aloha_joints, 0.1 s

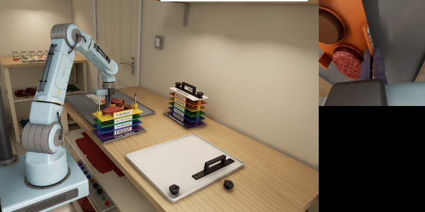R joints -48 28 -17 103 -6 60 100, 459 288 68, -1 -1 -100, -100 -1 1, 3. Torso joints 468. Base. Camera -85 -870 546, 57 74 -36, 80 -60 6
[-0.837, 0.497, -0.290, 1.795, -0.103, 1.039, 1.752, 0.05, 0.468, 0.000, 0.000, 0.000]

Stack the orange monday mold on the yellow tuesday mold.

[-0.815, 0.412, -0.284, 1.777, -0.175, 1.145, 1.641, 0.00, 0.469, 0.000, 0.000, 0.000]
